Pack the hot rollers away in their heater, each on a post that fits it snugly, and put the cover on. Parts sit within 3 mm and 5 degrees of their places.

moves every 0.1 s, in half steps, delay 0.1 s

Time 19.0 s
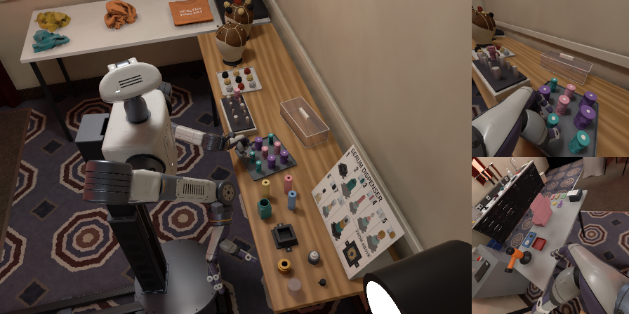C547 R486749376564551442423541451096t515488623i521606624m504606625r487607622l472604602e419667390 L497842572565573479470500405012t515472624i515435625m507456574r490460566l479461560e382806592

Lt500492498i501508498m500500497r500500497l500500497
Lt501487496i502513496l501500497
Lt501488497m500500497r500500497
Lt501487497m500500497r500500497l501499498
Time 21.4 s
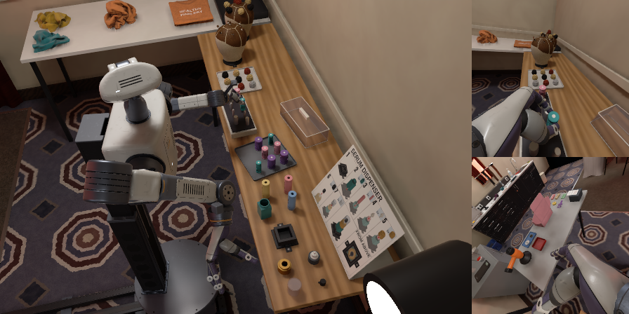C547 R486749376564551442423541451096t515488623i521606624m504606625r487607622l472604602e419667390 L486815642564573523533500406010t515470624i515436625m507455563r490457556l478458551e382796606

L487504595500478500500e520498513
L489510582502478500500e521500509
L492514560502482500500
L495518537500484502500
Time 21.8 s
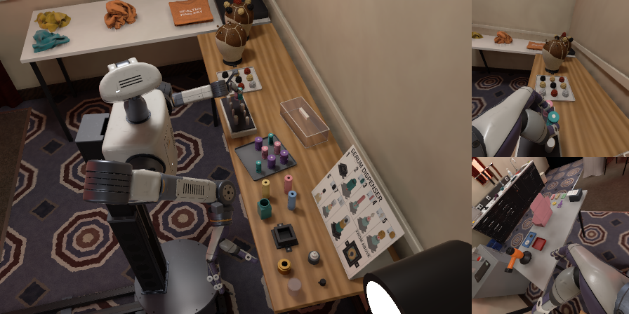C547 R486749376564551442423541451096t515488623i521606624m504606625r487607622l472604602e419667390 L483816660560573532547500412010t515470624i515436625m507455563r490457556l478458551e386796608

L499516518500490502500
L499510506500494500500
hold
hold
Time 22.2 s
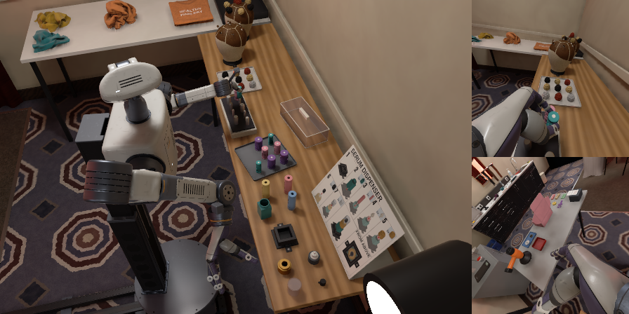C547 R486749376564551442423541451096t515488623i521606624m504606625r487607622l472604602e419667390 L483819664558573536553500415010t515470624i515436625m507455563r490457556l478458551e388797608

hold
L502504498
L502508498
L502516498
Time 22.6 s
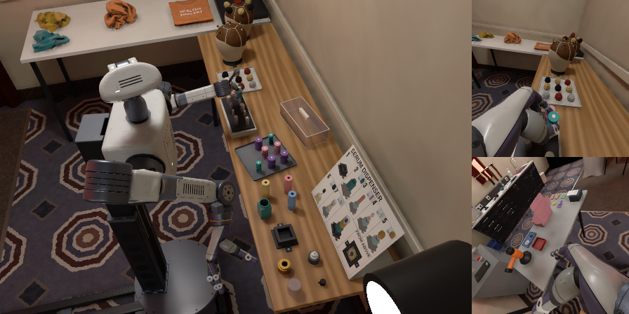C547 R486749376564551442423541451096t515488623i521606624m504606625r487607622l472604602e419667390 L483820664558573536553500415010t515470624i515436625m507455563r490457556l478458551e388797607

L500520500
L500530500
L498538500e497504494
L500544500
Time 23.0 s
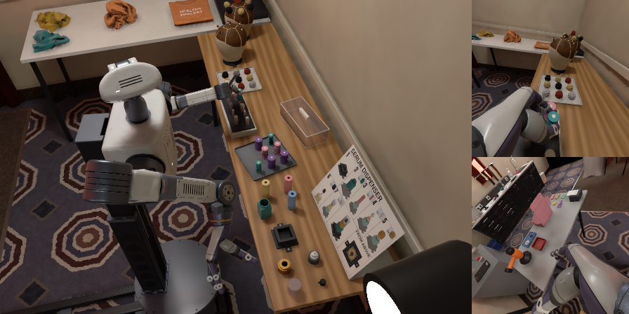C547 R486749376564551442423541451096t515488623i521606624m504606625r487607622l472604602e419667390 L483825664558573536553500415010t515470624i515436625m507455563r490457556l478458551e388798606

L500542500
L500534500
L498522500
L500510500
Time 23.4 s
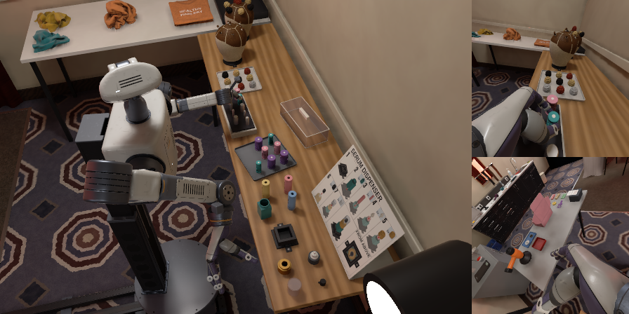C547 R486749376564551442423541451096t515488623i521606624m504606625r487607622l472604602e419667390 L483832664558573536553500415010t515470624i515436625m507455563r490457556l478458551e388800604

Lt500488496
hold
hold
Lt500494498i501506498
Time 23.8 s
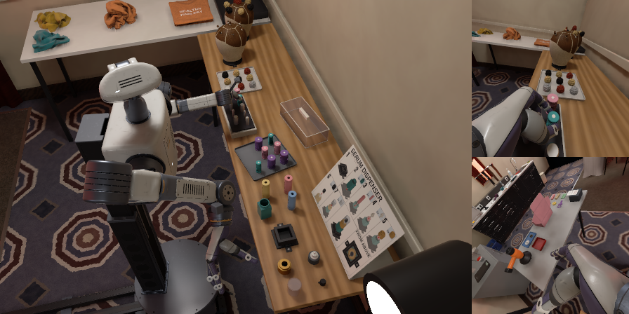C547 R486749376564551442423541451096t515488623i521606624m504606625r487607622l472604602e419667390 L483832664558573536553500415010t515471624i515436625m507455563r490457556l478458551e388800604

Lt501500500i500500501
Lt501502500i500498500
Lt500504500i500496500
hold
Lm500500501r500500501
Lt500502500i500498500m500501505r500503503l500500503
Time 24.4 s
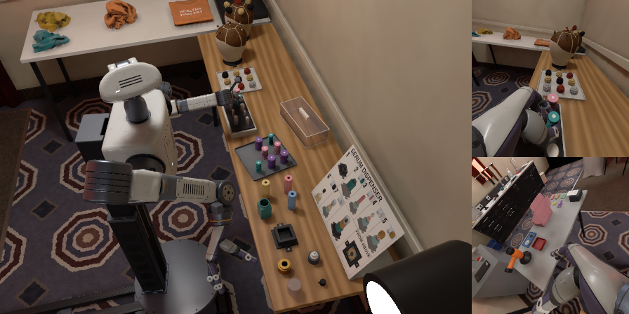C547 R486749376564551442423541451096t515488623i521606624m504606625r487607622l472604602e419667390 L483832664558573536553500415016t515474624i515432625m507455563r490457556l478458551e388800604

Lt500501501m500502507r500502506l501502505
Lm499502508r500501504l500501503
L500498500m499500506r500500503l501502505
L500488500500502500500r500500502
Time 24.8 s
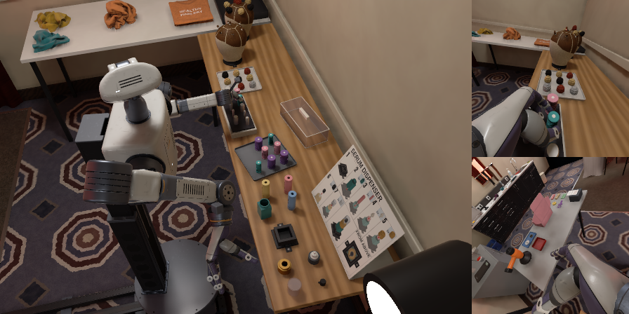C547 R486749376564551442423541451096t515488623i521606624m504606625r487607622l472604602e419667390 L483832664558573536553500415017t515476624i515430625m506457571r490460561l478460555e388800604

L500470500500508500500e488484514
L504462485500512500500m500500502r500500502l500500502e482480517
L510462458500516500500r500500502
L520478429500520500500t500509500i500491500r500500502
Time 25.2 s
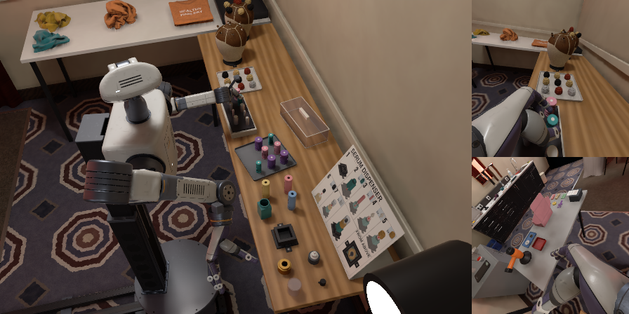C547 R486749376564551442423541451096t515488623i521606624m504606625r487607622l472604602e419667390 L483827662560573533548500412017t515476625i515430625m506457574r490460564l478461559e386797606

L529492407500524500500r500500502e490506489
L532506395500526500500t500508500e494508489
L533510390500526500500e498510486
L531514393500526500500e500512484
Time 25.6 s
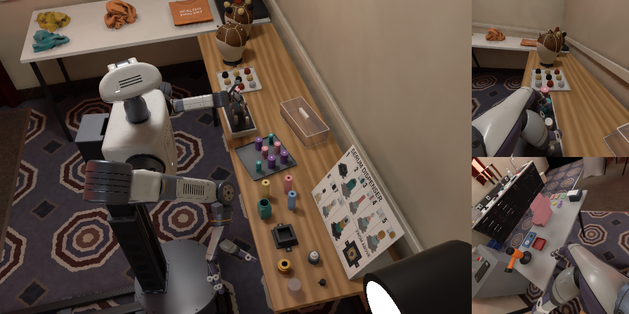C547 R486749376564551442423541451096t515488623i521606624m504606625r487607622l472604602e419667390 L489825643564573523534500406030t515484625i515421625m506457574r490460566l478461560e384799604

L533514392500528500500e504512485
L533518392500528500500e506514485
L533518392498528500500e510516484
L532520395498528500500e512516482
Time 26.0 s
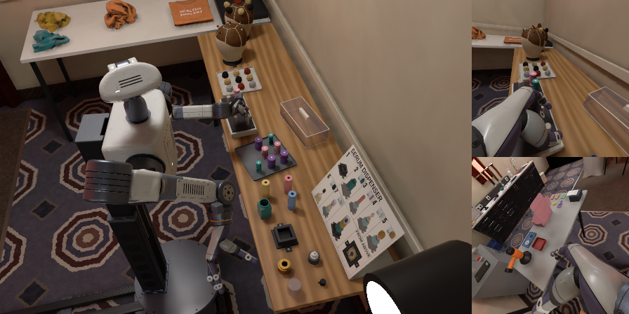C547 R486749376564551442423541451096t515488623i521606624m504606625r487607622l472604602e419667390 L496828621567573511516501401031t515485625i515421625m506457574r490460566l478461560e386802600

L530522399500526500500e514518482
L527522407500526498500e516516484
L523522422500522500500e512514486
L518520443498520500500e509508493
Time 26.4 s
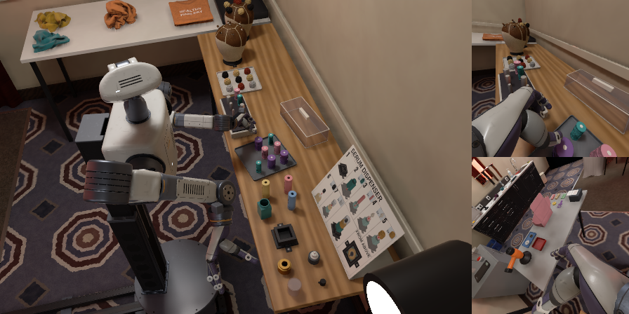C547 R486749376564551442423541451096t515488623i521606624m504606625r487607622l472604602e419667390 L502833602568573499498500400031t515485625i515421625m506457574r490460566l478461560e389805597

L513520460498516500500e504502497
L507516479500512500500
L503508492
hold
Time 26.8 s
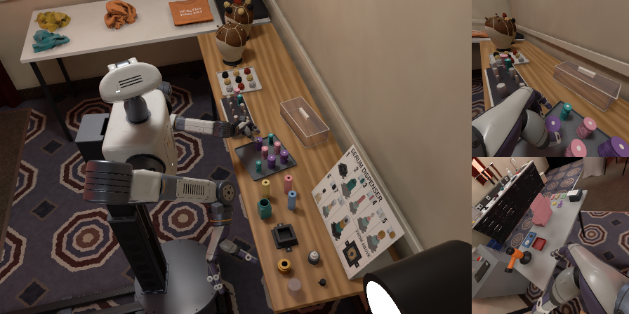C547 R486749376564551442423541451096t515488623i521606624m504606625r487607622l472604602e419667390 L505836594567573493489500401031t515485625i515421625m506457574r490460566l478461560e390806597

hold
hold
L500506502
L500516502498500498500
L500524500
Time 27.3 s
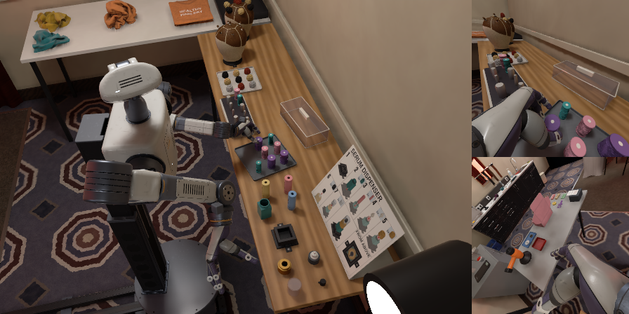C547 R486749376564551442423541451096t515488623i521606624m504606625r487607622l472604602e419667390 L505837594568573492488500401031t515485625i515421625m506457574r490460566l478461560e389806596

L500526500t500493500i500506500
L500524500t500497500i500502500
L500520500t500492499i500506499m500500499r500500499l501500499
Lt500495500i500505500m500499500r501500500l501500500
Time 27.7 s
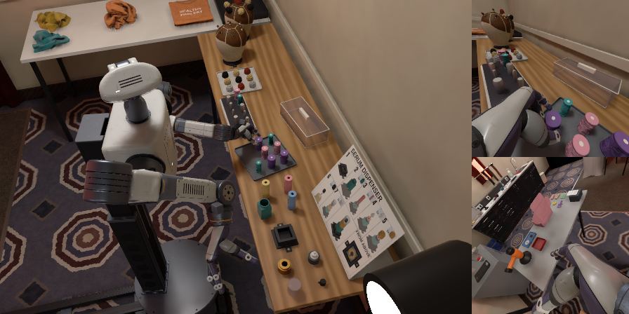C547 R486749376564551442423541451096t515488623i521606624m504606625r487607622l472604602e419667390 L505842594568573492488499401026t515481625i515424625m506457574r490460566l478461560e389807594

Lt500496500
Lt500501500i500499500r500500501
Lt500496499i500504499m500500499r499500500
Lt501490498i501510498m500500497r500500497l500500497
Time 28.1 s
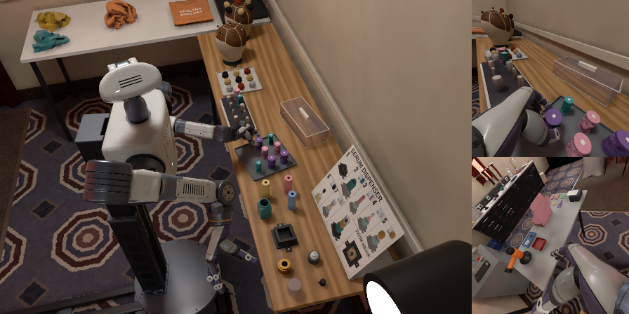C547 R486749376564551442423541451096t515488623i521606624m504606625r487607622l472604602e419667390 L505842594568573492488499401022t515478624i515427625m506456574r490460566l479461559e389807594

Lt501485497i501514497r500500497
L500500500m500500497r500500497
L500490500500496500500t501486497i502513498m500500497r500500497l501500498
L498470502500492500500m500500497l501499498e508502499
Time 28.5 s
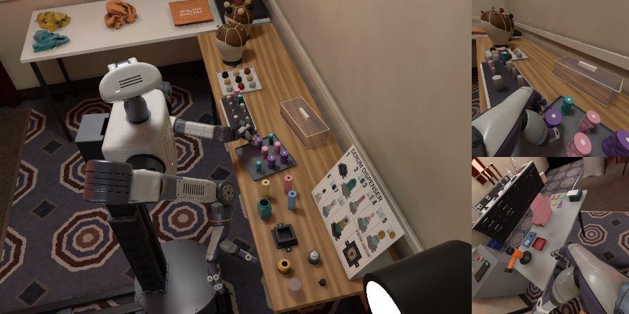C547 R486749376564551442423541451096t515488623i521606624m504606625r487607622l472604602e419667390 L505842594568573492489499401019t515476624i515429625m506456570r490460562l479461556e389807594

L497444510500486500500i502513497m500500497r500500497l501499498e512502500
L493422523500480500500m500500497r500500497l500500498e517502504
L486412544500476500500e515500508
L477414568500472500500i501513497m500500497r500499497l500500498e510494517
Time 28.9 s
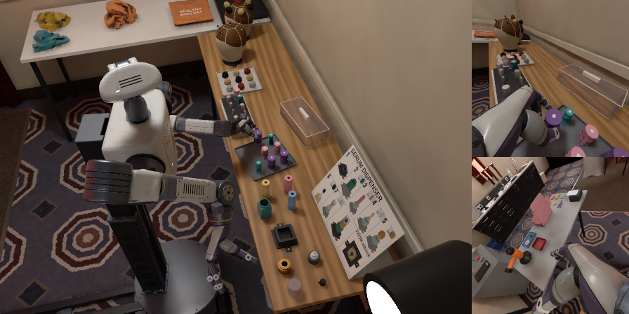C547 R486749376564551442423541451096t515488623i521606624m504606625r487607622l472604602e419667390 L503829599569573500501499400019t515476624i516429625m506456566r490460559l479460554e391807595

L472428587502470502500e505488522
L467444599502470502500m500500497l500499498e501486520
L467460608500468500500e495486519
L465474610500468500500m500499499r499499499l500499499e492488517
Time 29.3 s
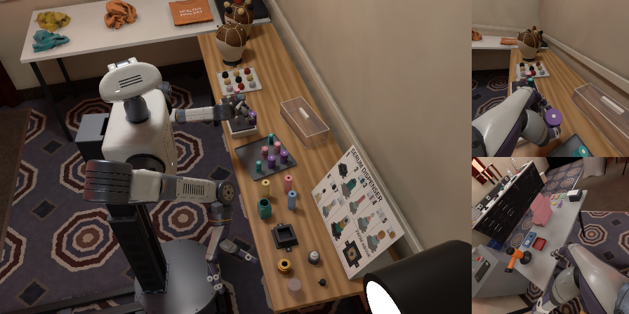C547 R486749376564551442423541451096t515488623i521606624m504606625r487607622l472604602e419667390 L497817618567573515522500402019t515476624i515429625m506456563r490459557l479459551e391804599

L463486610500468500500e494490513
L463496612502468502500e493490511
L468504603502470500500r500498499l500499500e499492508
L474510586502474500500e503496506
